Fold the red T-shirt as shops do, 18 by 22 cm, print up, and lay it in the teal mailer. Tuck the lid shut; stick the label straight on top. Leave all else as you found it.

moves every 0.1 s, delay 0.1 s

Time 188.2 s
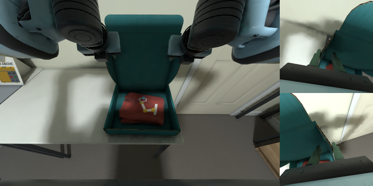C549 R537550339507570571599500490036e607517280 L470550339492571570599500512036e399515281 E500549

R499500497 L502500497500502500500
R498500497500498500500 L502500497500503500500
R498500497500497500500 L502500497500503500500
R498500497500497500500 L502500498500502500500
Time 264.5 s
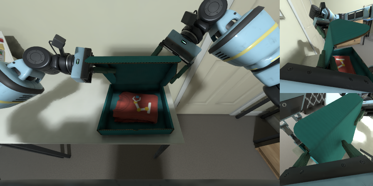C549 R517553318438568461428468561098e601545288 L479553323598518512502546411009e374562262 E500549

R500503496502499501500 L500503496503501500500
R499503496502499501500 L500503495503500500500
R500503496502499501500 L500503495504500500500
R500503496502499501500 L500503495504501500500
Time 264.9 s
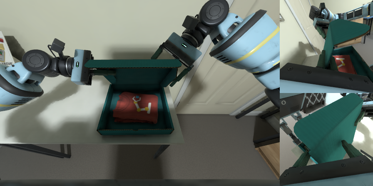C549 R517555316437568463428465560098e603547287 L479554321598518512502550413009e373563261 E500549

R500504496502500501500 L500503496504501500500
R500504496502500501500 L500503495504501500500
R500503495502499500500 L500502495503500500500
R500503496502499500500e505498497 L500503495503500500500
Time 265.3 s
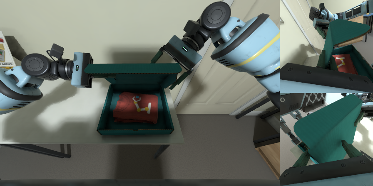C549 R517557314436568465428462558098e605548286 L479555319598517513501554416009e372564259 E500549

R500504496502500501500 L500503496504501500500
R500504496503500501500 L501503496504501500500
R500504496502499501500 L501503496504500500500
R500503496502499501500 L500503495504500500500
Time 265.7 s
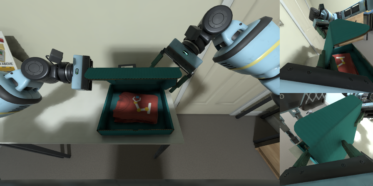C549 R517558312436569467428460556098e607548284 L479557317598517514501558419009e371565257 E500549

R500503496502499501500 L500504495504500500500
R500504496502499501500 L500504496504500500500
R500504496502499501500 L500504496503501500500
R500504497502500501500 L500503496504501500500
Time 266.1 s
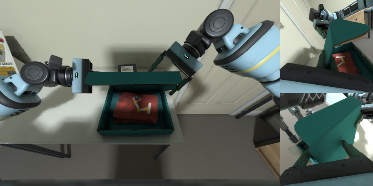C549 R517560311435569468427457554098e609550283 L479558315598516515502562422009e370566256 E500549

R500504497503500501500 L500504495504501500500
R500504496 L500504495504501500500
R500504496502499500500 L500504496504501500500
R500504497502499501500 L500504496503500500500e498499497
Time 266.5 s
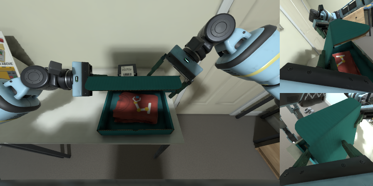C549 R517562309435569470428454552098e610551282 L479560314598515515501566425009e369567254 E500549

R500504497502499501500 L500504496503500500500e497500496
R500504496502499500500 L501504496504501500500e498502497
R500504496502499500500 L500504496504501500500
R500504497502499501500 L500504496504500500500
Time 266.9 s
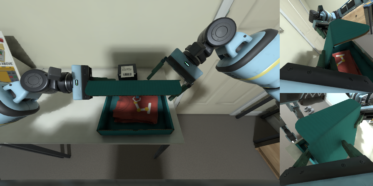C549 R517563308434570471427452549098e612552281 L479561312598515516501570428009e368567252 E500549

R500504497503499501500 L500504496504500500500
R500505497 L500504496504501500500
R500505497502500501500 L500504496503501500500
R500505497502499501500 L500504497504501500500
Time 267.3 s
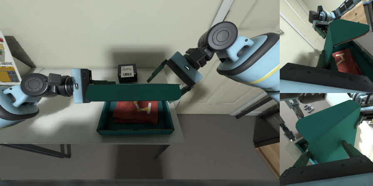C549 R517565306434570473427449547098e613553280 L479563310598514517501573432009e368568251 E500549

R500504497502499501500 L501504497504500500500
R499505497502499500500 L501504496504500500500
R500505497502499500500 L500504496504500500500
R500505497502499501500 L500504497504500500500
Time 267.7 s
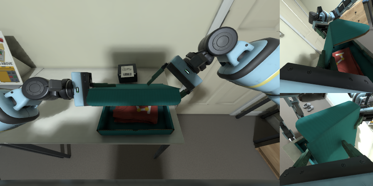C549 R517567305433570475427447544098e614555279 L479564309598513518501577436009e367569249 E500549

R500505498503499501500 L500505497504501500500
R500505498 L500505497504501500500
R500504497502499501500 L501504496504500500500
R500504497502499501500e504499497 L501504496504500500500
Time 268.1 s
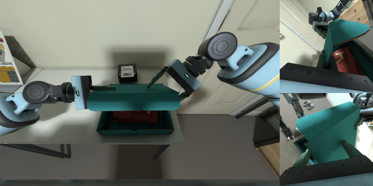C549 R517569304433570476427445541098e615556278 L479566307598512518501580440009e367570247 E500549

R500505497502499500500 L500505497504501500500
R500505498503499500500 L500505497504501500500
R500505498 L500505497504500500500
R500505498502500501500 L500505497504500500500
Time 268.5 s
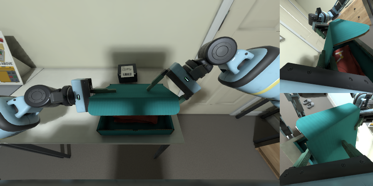C549 R517571302433571478427443538098e616556276 L479568306598511519501583444009e367572246 E500549

R500505498502499501500 L500505497504501500500
R500504498503499501500 L500504497503501500500
R500505498 L500504497504500500500
R500505498502499500500 L501505497504500500500
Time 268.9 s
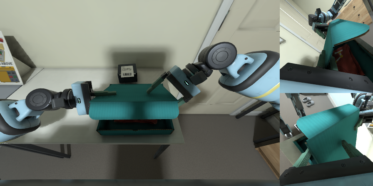C549 R517574302432571480428441535098e618558275 L479570305598510519501586448009e367573244 E500549

R500505498502499500500 L501505498504500500500
R500505498503499501500 L500505498504500500500
R500505498 L500505497504500500500
R500505498502499500500 L500505497504500500500
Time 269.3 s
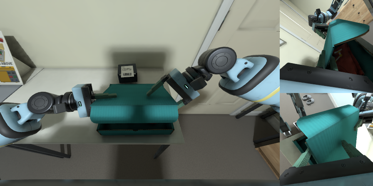C549 R517576301432571481428439532098e618559274 L479572304598509520501588453009e367575242 E500549

R500505498502499500500 L500505497504501500500
R500505498502499501500 L500505498504501500500
R500505499502499501500 L501504498
R500503499 L501503499502500500500
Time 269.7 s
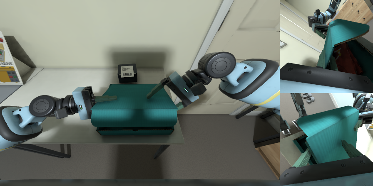C549 R517578300432571482428437529098e619560273 L479574303598508520501591458009e367577241 E500549

hold
R500500500
hold
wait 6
L500501500501500500510
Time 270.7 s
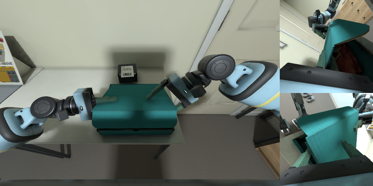C549 R517579300431571483428437528098e620561273 L479575302598508520501591459009e367578241 E500549

R500500500501500500500 L500501500501501501503
R500501500 L500501500501501502500
L499501500500501503500e498492503
R500501500 L499502499500502504503e497490504
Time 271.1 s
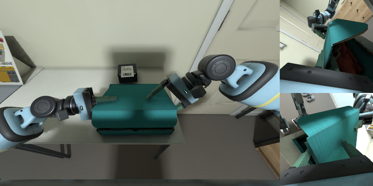C549 R517579300431571483428437528098e620561272 L479575302598509520499591460013e367578241 E500549

R501501499 L499502499500503505509
R501502499501500500500 L499503499500503507500
L499503499501503508515
R501502500 L499503499501503508500
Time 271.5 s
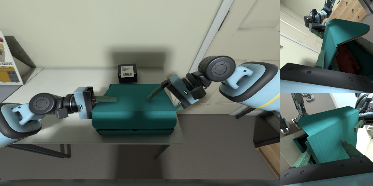C549 R517580299431571484428436527098e620561272 L479576302597516516491591460013e367574243 E500549

R501502500501500500500 L498504499500504508523
L498504498500504508500
L498503499500503508508
R501501500501500499500 L497502499500503508500
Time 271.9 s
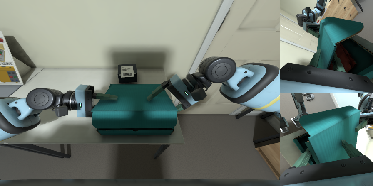C549 R517580299431571485428436526098e620561271 L478578301596528511479590461036e367571246 E500549

L497503499500503508507
L497503499500503508500
R500501500 L497503499500503508508
L496503499500503508500
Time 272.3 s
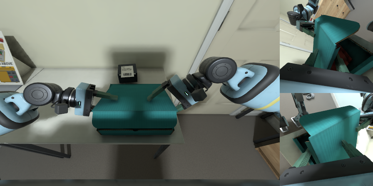C549 R518580299431571486428436526098e621561271 L477579301592539506466586462052e367568249 E500549

L496503499500504508508
L496502499500504509500e502491509
L496502499500504509507
L495501499500504509500
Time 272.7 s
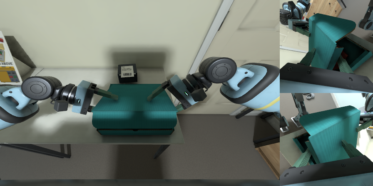C549 R517580299431571485428436526098e621561271 L475581300587550501454581464068e368565252 E500549

L494502499500504509508
L495501500500504509500
L495501500500503509507
L494500500500503509500
